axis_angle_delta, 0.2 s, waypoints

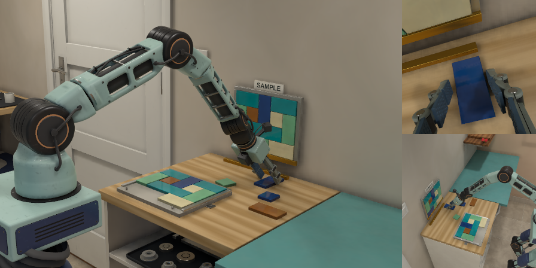R 800 -65 29, 65 -2 -76, -3 -100 0, 57. Base. Camera -573 -982 640, 72 63 -28, 66 -75 2

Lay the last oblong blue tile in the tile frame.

position: -0.1 -0.1 -0.1; rotation: 0.06 -0.38 0.92 0.1
